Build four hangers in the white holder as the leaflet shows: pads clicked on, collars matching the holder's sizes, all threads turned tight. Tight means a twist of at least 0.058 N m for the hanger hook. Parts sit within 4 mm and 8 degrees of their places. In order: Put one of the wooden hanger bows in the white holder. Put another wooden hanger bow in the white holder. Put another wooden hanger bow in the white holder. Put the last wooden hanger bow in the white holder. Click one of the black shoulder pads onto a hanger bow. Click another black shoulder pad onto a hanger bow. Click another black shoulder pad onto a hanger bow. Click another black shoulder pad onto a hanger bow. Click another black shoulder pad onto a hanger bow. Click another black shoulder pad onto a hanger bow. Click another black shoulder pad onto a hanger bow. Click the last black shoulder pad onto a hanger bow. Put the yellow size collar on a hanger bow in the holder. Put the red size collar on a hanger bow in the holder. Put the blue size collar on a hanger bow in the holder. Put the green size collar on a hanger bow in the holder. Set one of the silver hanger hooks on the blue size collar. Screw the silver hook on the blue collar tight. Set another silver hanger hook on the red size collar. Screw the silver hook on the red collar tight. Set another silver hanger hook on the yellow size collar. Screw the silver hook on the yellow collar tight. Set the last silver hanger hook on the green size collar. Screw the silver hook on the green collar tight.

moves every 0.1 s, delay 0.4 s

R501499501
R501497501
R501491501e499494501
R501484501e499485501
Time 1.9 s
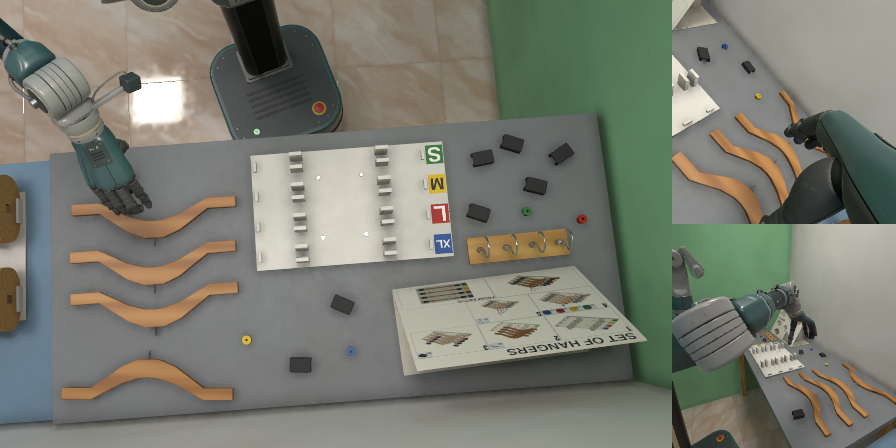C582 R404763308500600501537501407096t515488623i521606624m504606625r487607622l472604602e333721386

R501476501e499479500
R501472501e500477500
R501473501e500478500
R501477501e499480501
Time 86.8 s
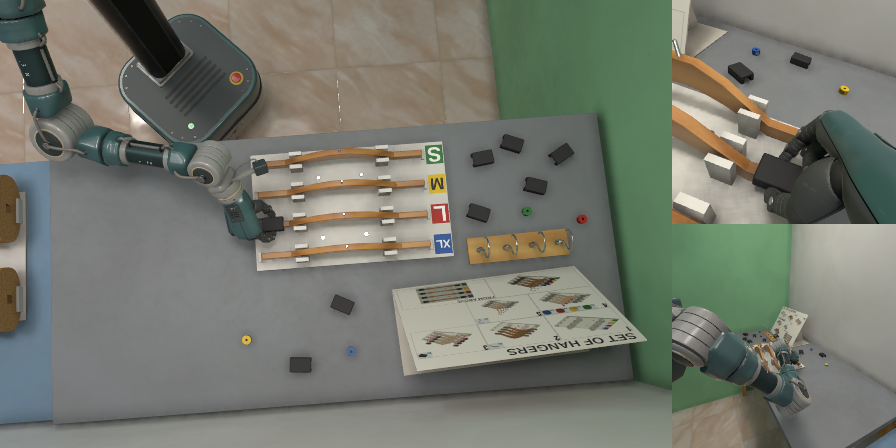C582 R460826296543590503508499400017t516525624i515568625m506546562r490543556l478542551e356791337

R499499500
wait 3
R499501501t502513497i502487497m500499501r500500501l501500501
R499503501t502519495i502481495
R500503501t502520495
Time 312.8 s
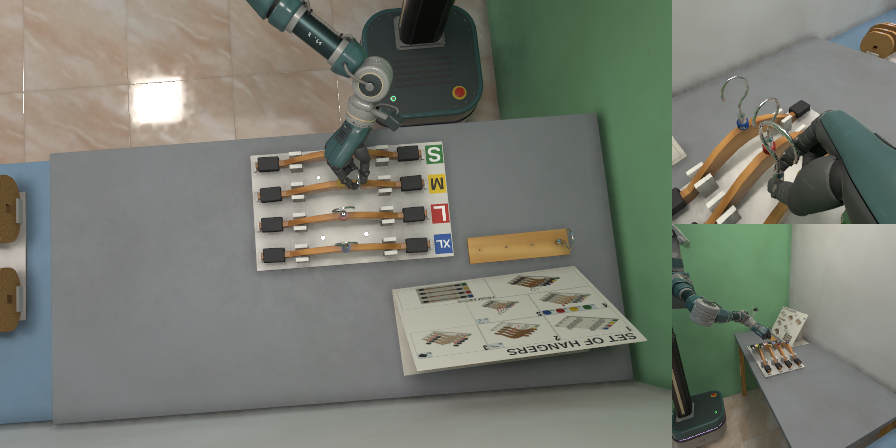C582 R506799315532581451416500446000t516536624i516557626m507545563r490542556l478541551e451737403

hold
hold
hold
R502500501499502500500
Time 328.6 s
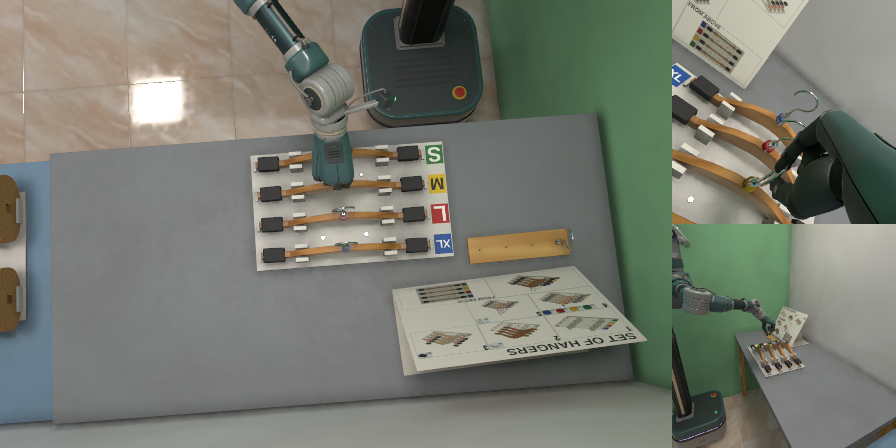C582 R500790316501600500507500400000t515537623i517557624m506543570r490540561l479539556e448725406

R501500502500526500500t501498500
R501499502500525501500i500503501m500500502r500500502l500500502e510505482
R501499502500525501500i499503501m500500502r500500502
R501499501500526500500m500500502r500500502
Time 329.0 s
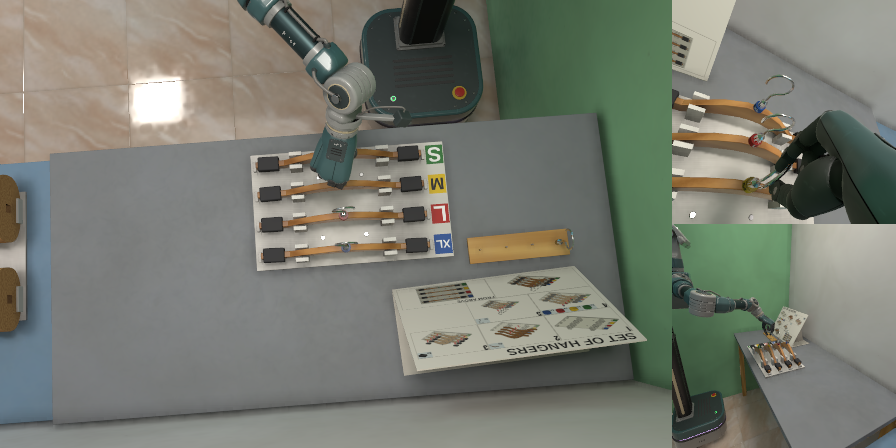C582 R500790316501600500471500404001t514535623i516558624m506543568r490541560l479540555e450728402

R501500501500526500500t503499501m500500502l501499501
R501500501500525500500i499503501r500500501
R501499502500525500500r500500501
R501499502501526500500m500500501l500500501
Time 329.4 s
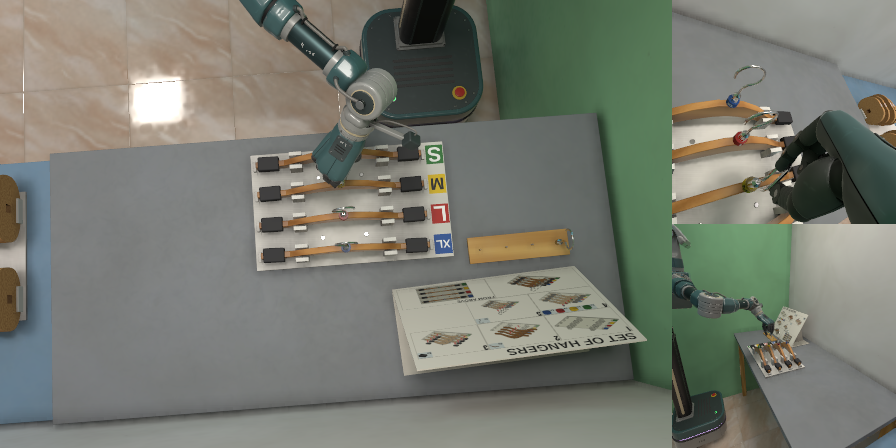C582 R500790316501600500438500421003t512533623i516559625m506543570r490541562l478540557e454730395

R501500502501524500500
R501500501500515501500
R501500501500506501500
hold
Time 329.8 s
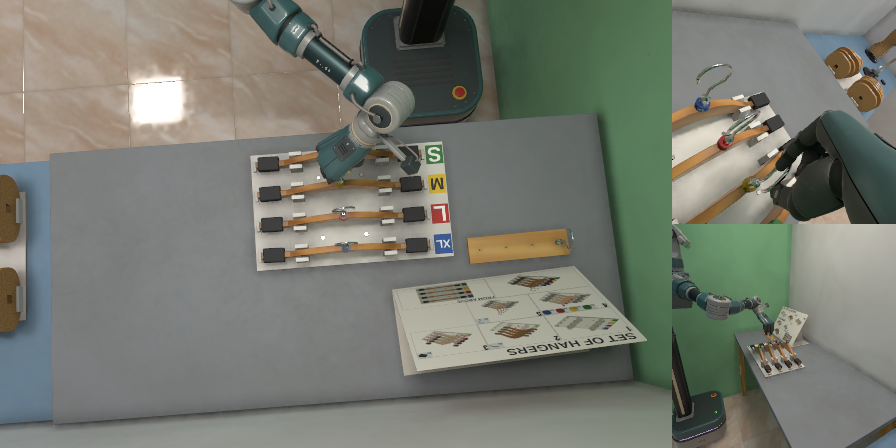C582 R500790316501600499414500448005t511532624i516559625m507543572r490540564l479539557e459734388

Rr500500501
R501499501500498500500
R500499501500486500500t505498500i499504500m500500501
R500500501500473500500t505495500i499507500r500500501l500500501e483488518
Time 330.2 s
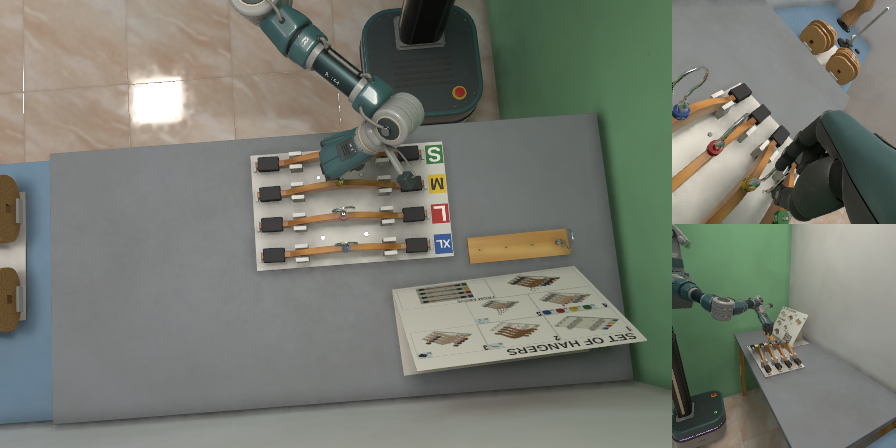C582 R500790316500600500406500465005t509532624i516559625m507543572r490541564l479539558e463737383

R500500502499466500500t504493500i499509500m500500502
R501498501499467500500t502493500i499508500r500500501
R501495501500478500500i500504500
R502489501500490500500t501498500
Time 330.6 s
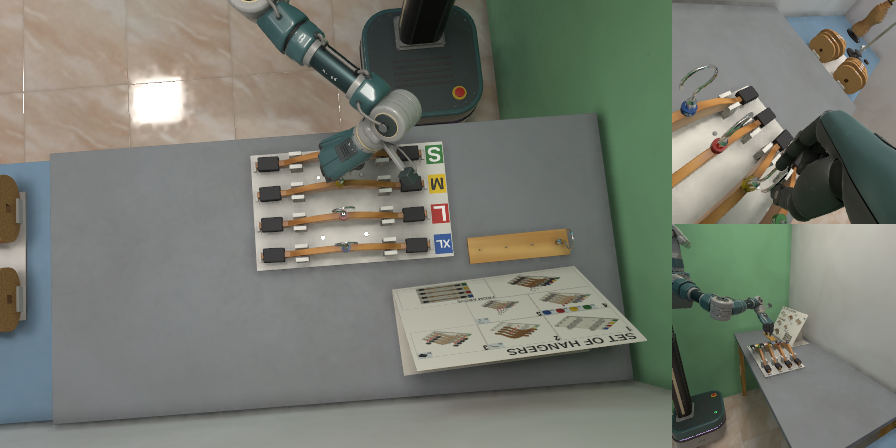C582 R499790316500600500412500452006t512531624i516561625m507543573r490540565l479539558e462736385

R502481500500496499500
R503475501499497499500
R509475500499498499500
R519480498498498498500
